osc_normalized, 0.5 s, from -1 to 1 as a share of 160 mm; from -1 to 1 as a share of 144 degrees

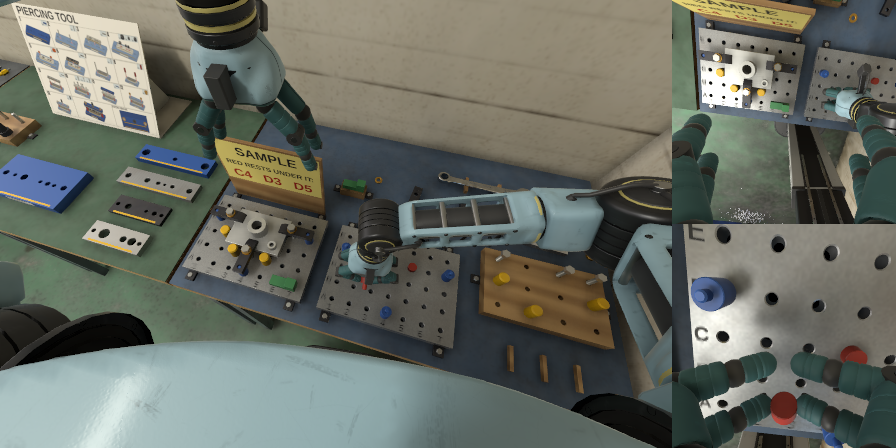R 326 -25 46, 0 1 -100, 2 -100 -1, 8, tips 19 -12 107, 19 12 107, -19 16 109, -19 -16 109. L 362 143 376, 0 0 -100, 0 -100 0, 112, tips 19 66 131, 19 -66 131, -19 -66 131, -19 66 131. Base. Camera 119 11 634, 48 7 -87, 15 -99 0

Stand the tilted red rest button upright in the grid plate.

[0.133, -0.024, 0.199, -0.001, -0.001, 0.120, 0.85, 0.000, 0.000, 0.000, 0.000, 0.000, 0.000, 0.000, 0.000, 0.000, 0.000, 0.000, 0.000, 0.000, 0.000, 0.000, 0.000, 0.000, 0.000, -1.00, 0.000, 0.000, 0.000, 0.000, 0.000, 0.000, 0.000, 0.000, 0.000, 0.000, 0.000, 0.000, 0.000, 0.000, 0.000]
